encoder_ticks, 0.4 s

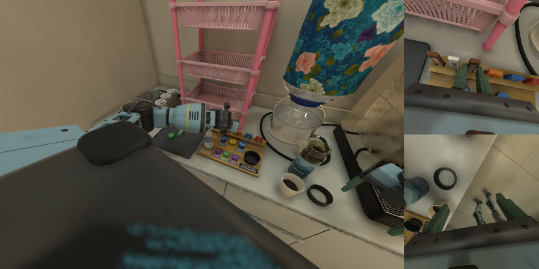R joints 89 43 -77 102 86 -98 92, 450 -216 162, 0 0 -100, -56 -83 0, 100. L joints 74 45 -81 96 31 -67 74, 599 287 76, 68 16 -71, 22 -98 -1, 19. Torso joints 520. Base. Head 39 43. Camera 72 52 549, 57 45 -68, 62 -78 0
3056,2539,1166,3209,3023,934,3095,100,2889,2565,1123,3135,2398,1289,2885,19,520,0,0,2048,2486,2539

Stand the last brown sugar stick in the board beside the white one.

3056,2539,1166,3209,3023,934,3095,100,2880,2565,1123,3133,2387,1300,2893,17,520,0,0,2048,2486,2539
